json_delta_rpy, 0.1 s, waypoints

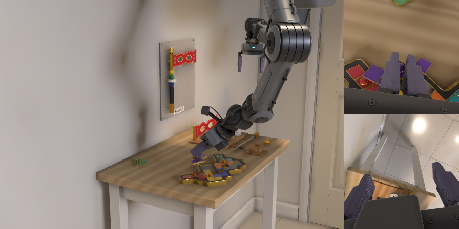R 364 -478 1007, 2 8 -100, -85 -53 -6, 94. L 240 285 837, 75 -1 -66, -2 -100 0, 12. Base. Camera -472 1593 1333, 51 -83 -24, -85 -52 -1

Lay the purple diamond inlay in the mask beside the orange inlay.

{"right": {"position": {"x": 0.3, "y": 0.0, "z": 0.1}}, "left": {"position": {"x": -33.4, "y": -38.8, "z": -1.6}, "rotation": {"roll": 0.0, "pitch": 0.0, "yaw": -7.0}, "grip": 0.00}, "base": {"forward": -0.4, "left": 0.2, "turn_left": 0.0}}
